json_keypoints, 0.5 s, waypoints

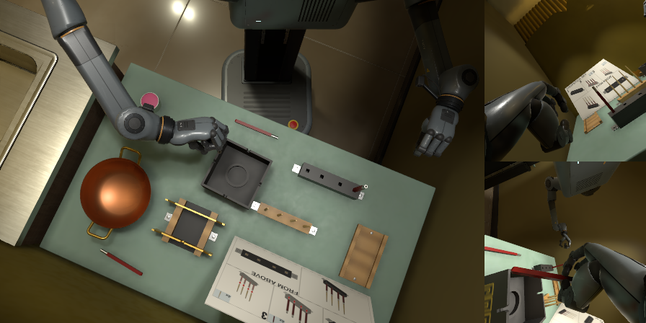R 403 -172 201, 42 49 -77, -36 86 35, 0, tips 18 34 107, 25 54 109, 6 45 64, -14 43 57. L 405 353 132, 69 -32 -65, -59 27 -76, 4, tips 17 -31 107, 25 -60 109, 6 -44 75, -13 -41 67. Base. Camera 594 -114 1159, -16 0 -99, 0 100 0
{"right": {"points": [352.9, -230.5, 292.8, 406.3, -180.8, 197.1, 399.1, -163.5, 204.1], "thumb": [17.7, 34.2, 107.3], "index": [24.6, 54.4, 108.9], "middle": [5.6, 45.2, 63.5], "ring": [-13.5, 42.7, 56.7]}, "left": {"points": [322.0, 391.4, 209.6, 398.2, 356.4, 122.9, 412.4, 349.9, 141.4], "thumb": [16.6, -31.5, 107.0], "index": [25.2, -60.5, 108.6], "middle": [5.6, -43.9, 75.1], "ring": [-13.1, -40.5, 66.5]}, "base": [0.0, 0.0, 0.000]}

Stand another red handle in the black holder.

{"right": {"points": [417.0, -41.1, 334.9, 501.4, -8.9, 255.3, 501.5, 9.0, 265.3], "thumb": [18.8, 39.5, 105.1], "index": [24.6, 49.1, 105.7], "middle": [5.6, 45.2, 63.4], "ring": [-13.4, 42.9, 57.2]}, "left": {"points": [322.2, 391.7, 209.5, 398.3, 356.7, 122.7, 412.6, 350.2, 141.3], "thumb": [16.7, -31.8, 107.0], "index": [24.9, -60.2, 108.5], "middle": [5.6, -43.9, 75.2], "ring": [-13.3, -40.6, 66.0]}, "base": [0.2, 0.0, 0.000]}
